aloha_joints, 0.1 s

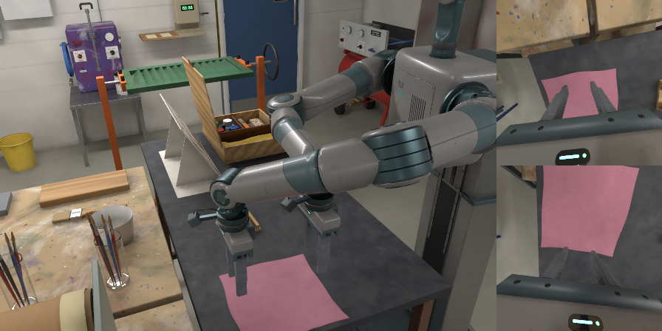R joints 82 -16 -91 76 -98 89 -95, 493 250 87, 0 0 -100, 13 -99 0, 56. L joints 103 33 -124 81 -73 66 -133, 700 276 87, 0 0 -100, 12 -99 0, 55. Torso joints 747. Base. Camera 795 1007 791, -16 -87 -47, -98 20 -4
[1.801, 0.581, -2.172, 1.407, -1.282, 1.146, -2.314, 0.43, 1.432, -0.280, -1.585, 1.330, -1.712, 1.561, -1.661, 0.43, 0.747, 0.000, 0.000, 0.000]

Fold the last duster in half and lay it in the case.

[1.781, 0.578, -2.174, 1.399, -1.292, 1.130, -2.313, 0.43, 1.417, -0.283, -1.599, 1.320, -1.724, 1.547, -1.666, 0.43, 0.747, 0.000, 0.000, 0.000]
